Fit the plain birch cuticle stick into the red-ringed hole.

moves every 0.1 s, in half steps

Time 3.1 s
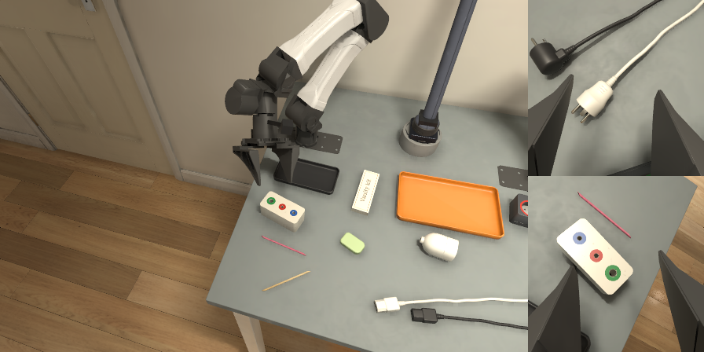C553 R500662364497570429414462467075 L655664312455574450434510574075

R500500500500500500460
R500498492502496508460
R502494482506490520460
R502492468512484534481
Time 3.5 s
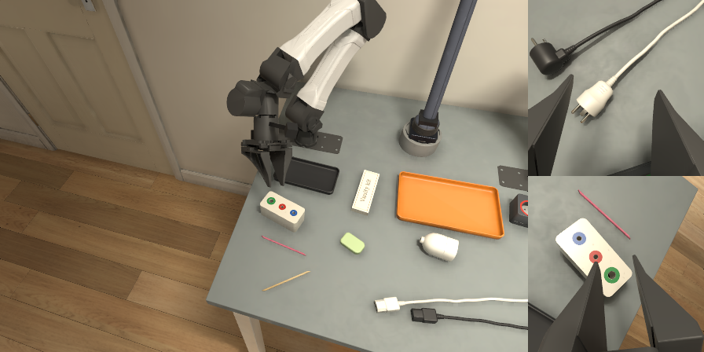C553 R501663362494572431418457462030 L655664312455574450434510574075

R504488454518476546500
R508488444522472552500
R516492438524470554500
R520498438526468552500
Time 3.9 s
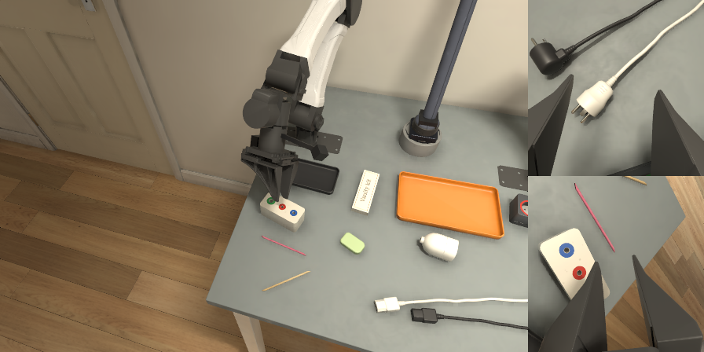C553 R503662352481578441445442440030 L655664312455574450434510574075

R522504440528466550500
R522508438530466548500
R524510434532466546500
R522512436534466544500
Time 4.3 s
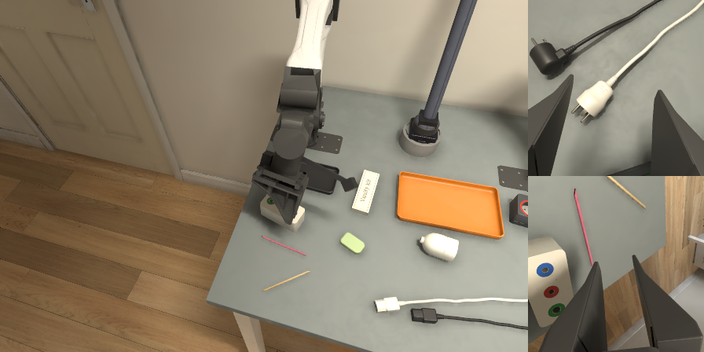C553 R508665339467581452480444420030 L655664312455574450434510574075

R520516440538464544500
R518522444540464542500
R516526448540466540500
R510532454542466538500
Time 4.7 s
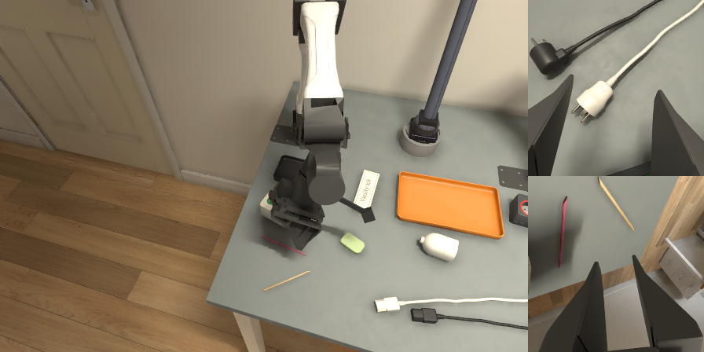C553 R511669328454581463514466407030 L655664312455574450434510574075

R504536460544466538500
R500536466544468534500
R498532476538472528500
R492532484528482520500
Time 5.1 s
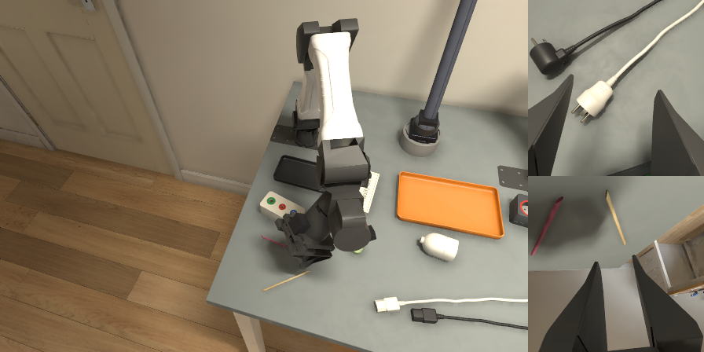C553 R511675322443578474537496407030 L655664312455574450434510574075

R486536492516492512500
R486530496508498506500
hold
hold
hold
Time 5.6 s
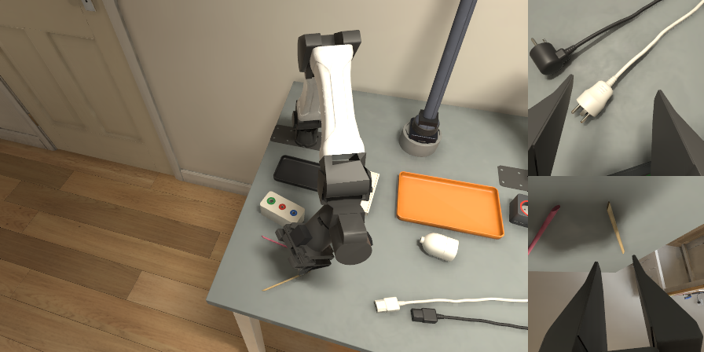C553 R510679321441577476539500408030 L655664312455574450434510574075

R486522498504500500500
R478536492504500498500
R476544490
R480546492
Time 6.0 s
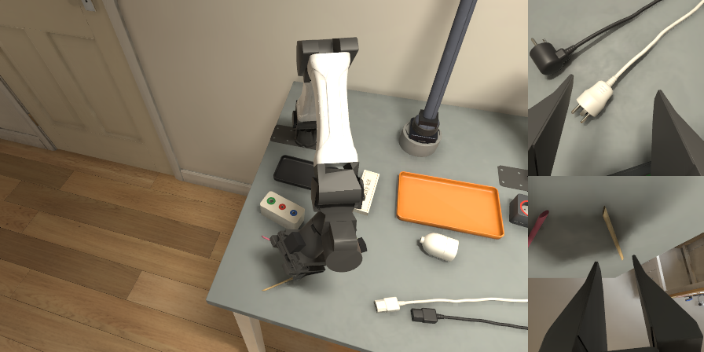C553 R506683319442578476538501408030 L655664312455574450434510574075

R486544496
R490538500
R494530502
R496526504
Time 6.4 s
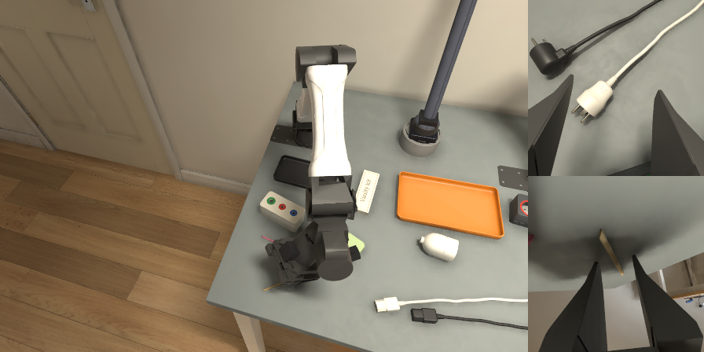C553 R504688318441577476538501408030 L655664312455574450434510574075

hold
hold
R498522504502500498470
hold
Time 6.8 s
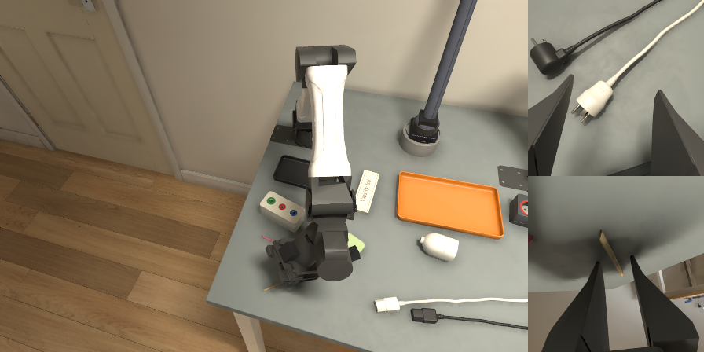C553 R504688318441577476539501408015 L655664312455574450434510574075

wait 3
R500522508
hold
hold
R500490504502500498500
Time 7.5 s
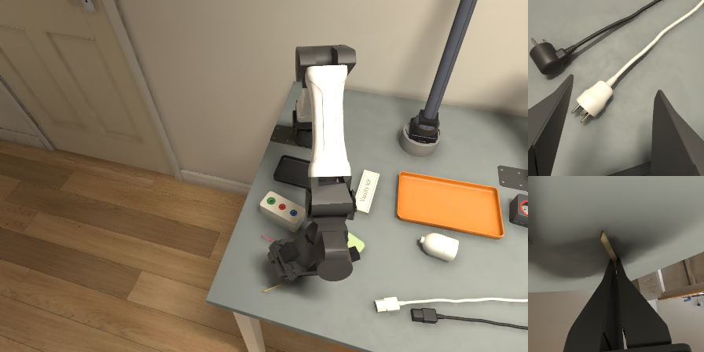C553 R504688318441577475539500408002 L655664312455574450434510574075

R500462502496502496500
R500446504484508486500
R498440506470518474500
R498434516460526462500
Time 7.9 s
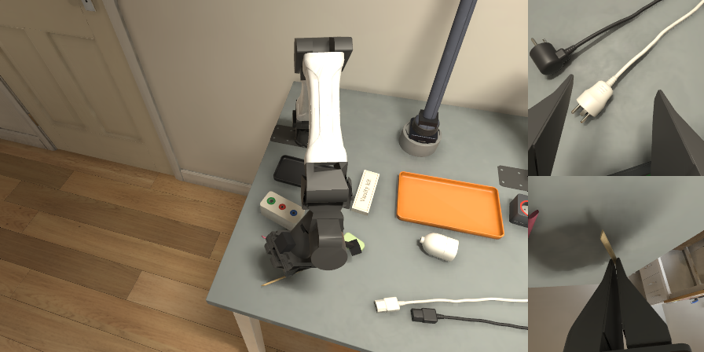C553 R504682319447580473534491406002 L655664312455574450434510574075

R498434528456530454500
R502440540458532450500
R504450550462532448500
R504456556464532446500
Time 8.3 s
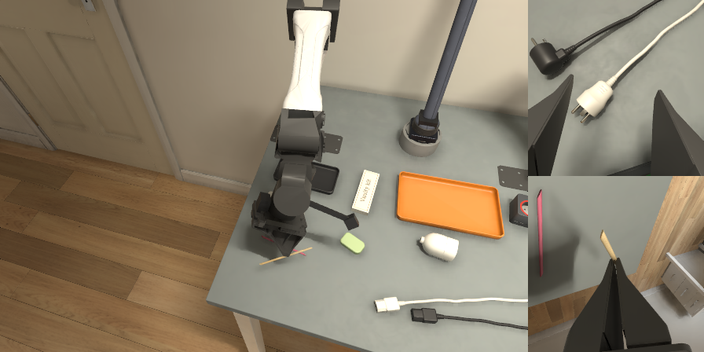C553 R504670326467585459505458409002 L655664312455574450434510574075

R502458560466532444500
R502462564472532444500
R502468566476532442500
R502474570478532440500
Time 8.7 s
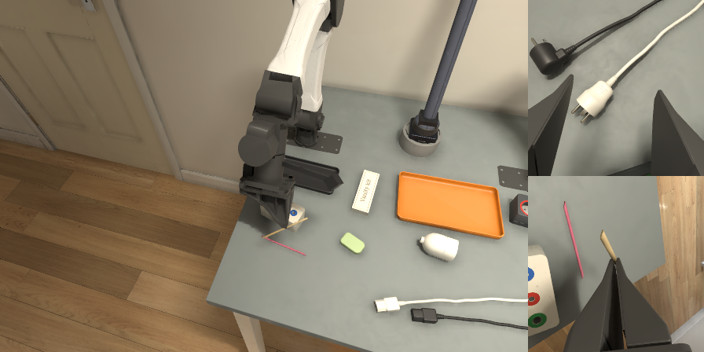C553 R504662338489584447467447422002 L655664312455574450434510574075

R502478570480532438500
R504482566484530436500
R504488562486530434500
R504496554490528432500
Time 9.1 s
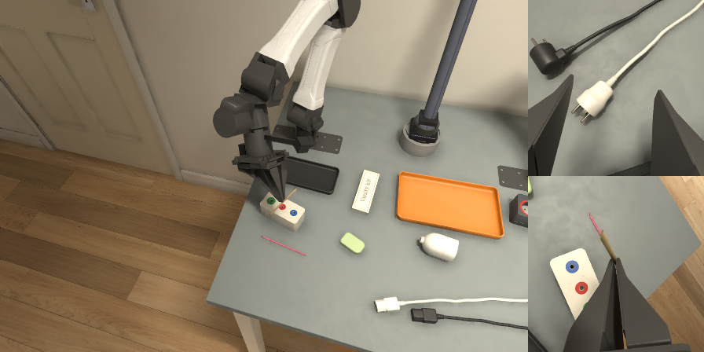C553 R503658351512577437432460439002 L655664312455574450434510574075

R504500546494528432500
R504502534496524438500
R504504524496518450500
R504510518498512464500
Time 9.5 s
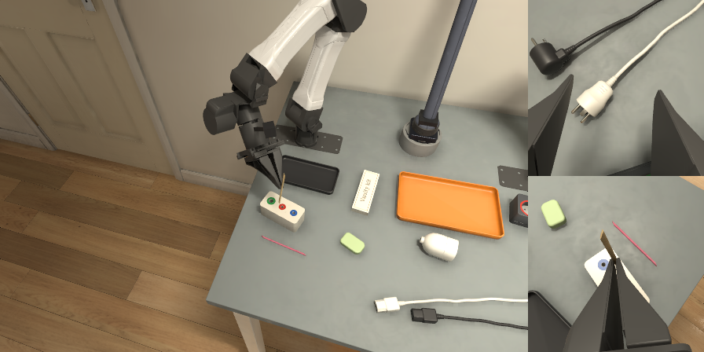C553 R503658358530566431413490452002 L655664312455574450434510574075

R504514514500506476500
R504510510500502486500
hold
hold
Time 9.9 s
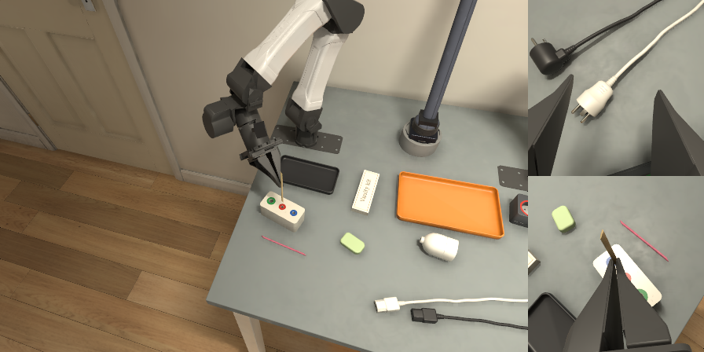C553 R503660360534563431411498455002 L655664312455574450434510574075

hold
R500514502500500500500
R498526502502500504500
R498526502
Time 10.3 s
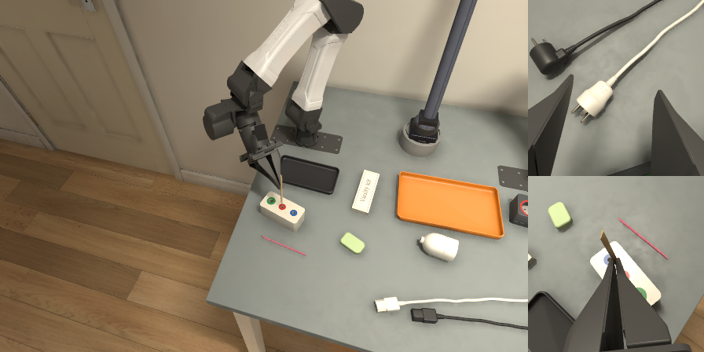C553 R503662360533564431411497455002 L655664312455574450434510574075

R500520502502500502500
hold
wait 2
R500508502
R502510502
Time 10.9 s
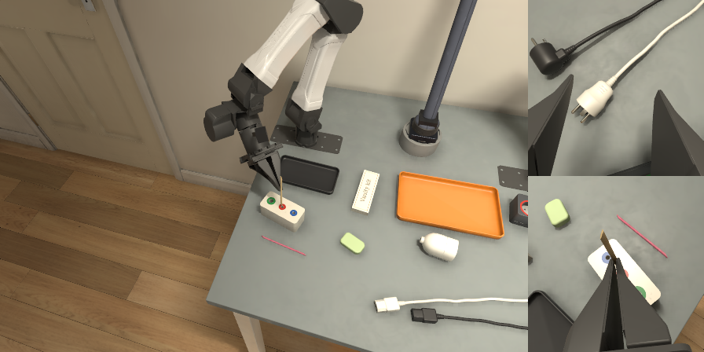C553 R503663360533564431411496455002 L655664312455574450434510574075

R504512500500500498500
R502514502
R502514502
R504514500
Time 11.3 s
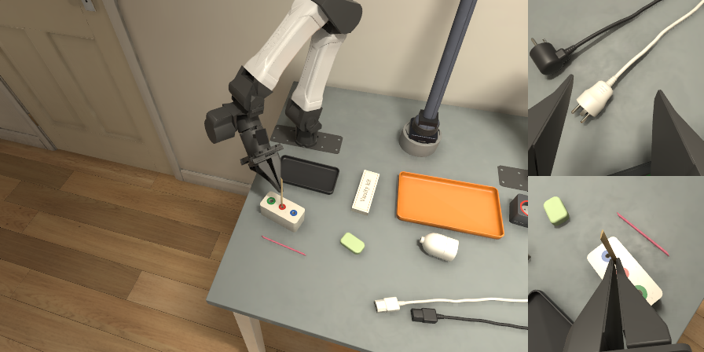C553 R503665360533564431411497455002 L655664312455574450434510574075

R504514500
R504512500498500498500
R504512498
R504514498
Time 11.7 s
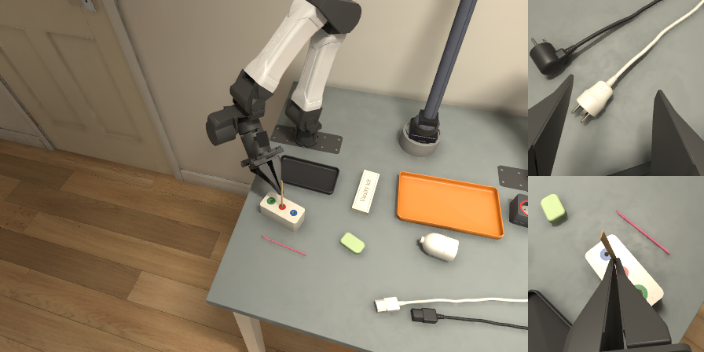C553 R503667360533564430411496454002 L655664312455574450434510574075

R504514500
R504512502
R504512500
R502514500
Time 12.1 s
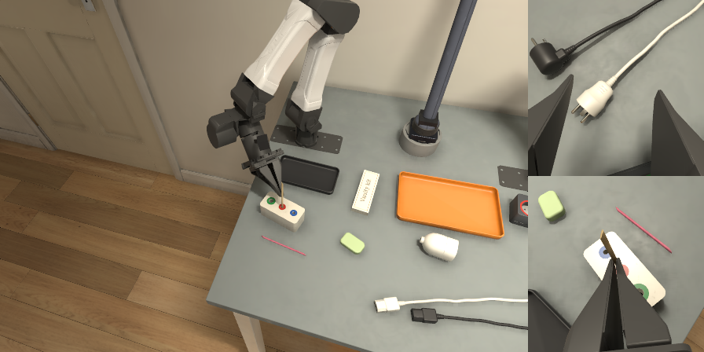C553 R504669360533564430411496454002 L655664312455574450434510574075

R500514500
R502514500
R502512500
R504512502
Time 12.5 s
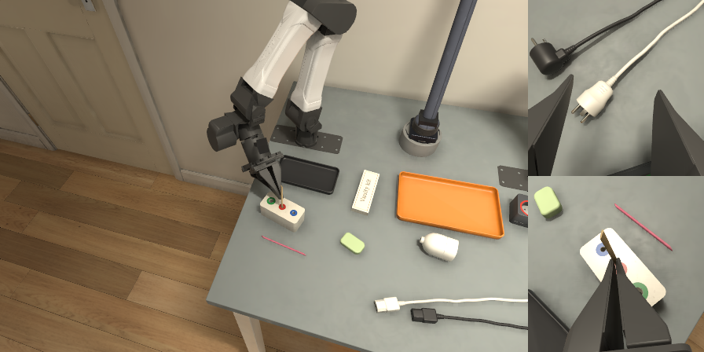C553 R503672360533564430411496455002 L655664312455574450434510574075

R504512502
R504512502
R504510500
hold
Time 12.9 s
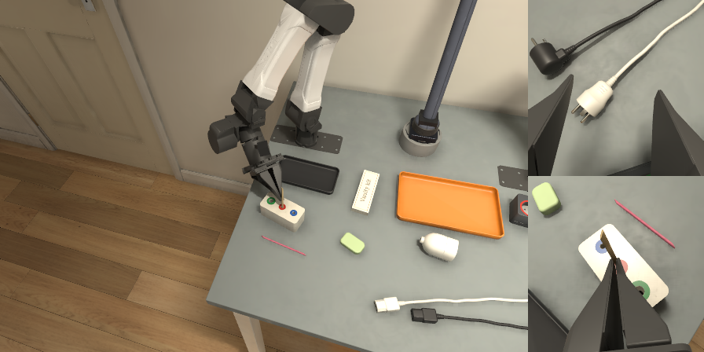C553 R503674360533564430411496454002 L655664312455574450434510574075

R502504500498500498500
R502504502
hold
hold
R504504502500500498527
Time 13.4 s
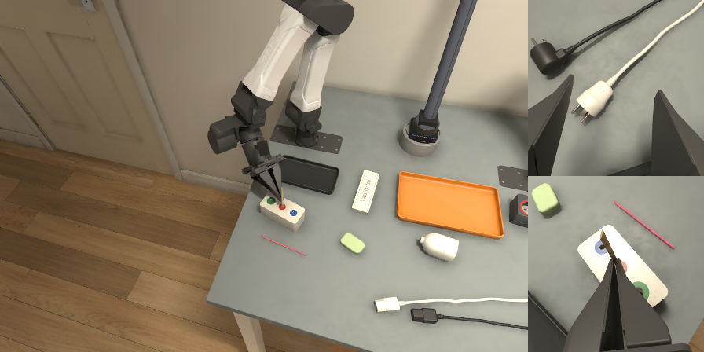C553 R503674360533563430411496454002 L655664312455574450434510574075

hold
hold
hold
hold
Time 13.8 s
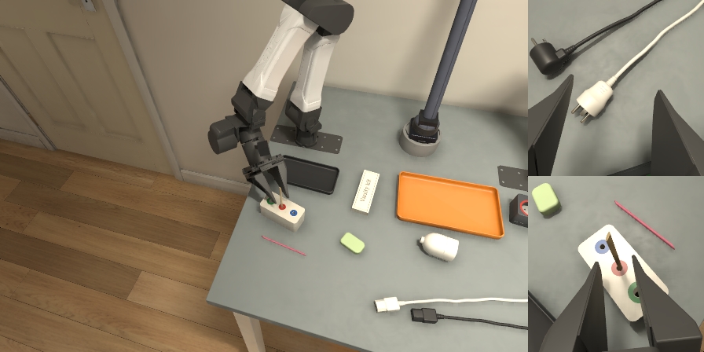C553 R503674360533563430411496454029 L655664312455574450434510574075

hold
R494490510498500500500
R486476520
R480458534
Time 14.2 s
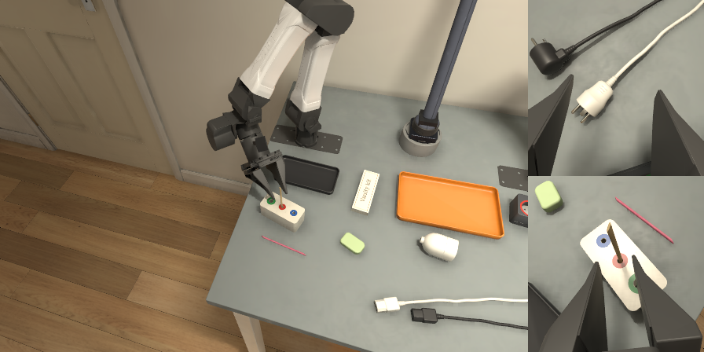C553 R502672363534563430411497454029 L655664312455574450434510574075

R476444542
R478438546498500504500
R480440542500498504500
R484448534500498502500
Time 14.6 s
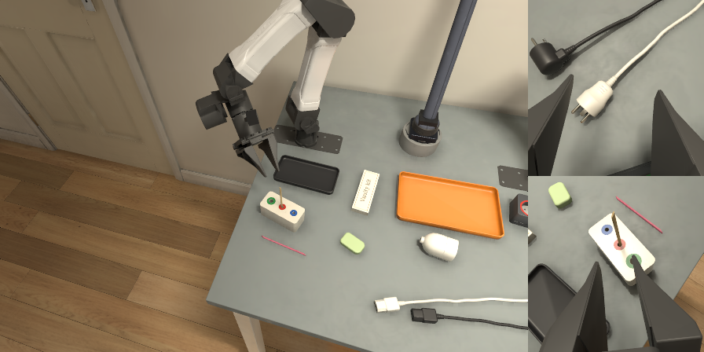C553 R498661371533564430411496454029 L655664312455574450434510574075

R486460524
R492478514
R496492506502500500500
hold
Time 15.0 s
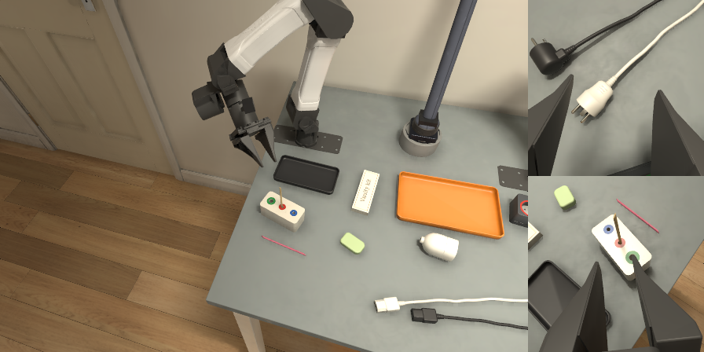C553 R497657374534563430411497454029 L655664312455574450434510574075

hold
hold
hold
hold
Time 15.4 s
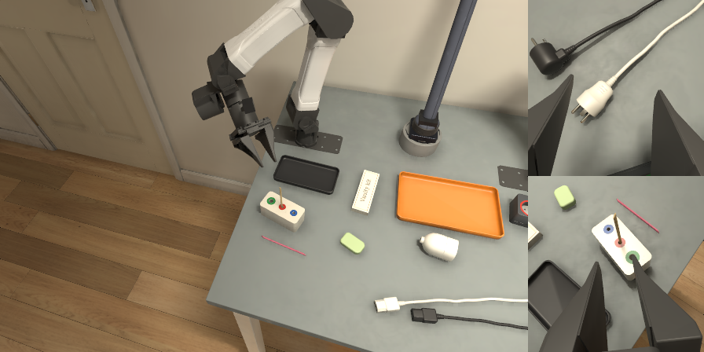C553 R497657374534563430411497454029 L655664312455574450434510574075

hold
hold
hold
hold
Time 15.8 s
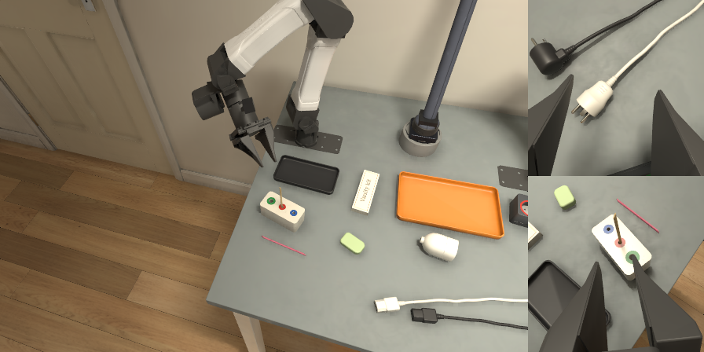C553 R497657374534563430411497454029 L655664312455574450434510574075

done
